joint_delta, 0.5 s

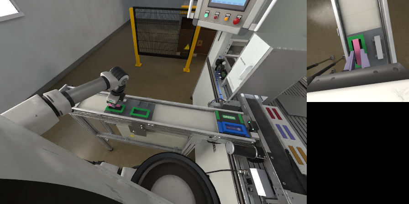R joints -105 105 95 119 99 87 -114, 522 387 65, -6 36 -93, 98 17 0, 17. Torso joints 666. Base. Head 22 50. Camera 242 29 552, 60 24 -77, 38 -93 0

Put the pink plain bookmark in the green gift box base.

R503493513503513494493483 B500500500
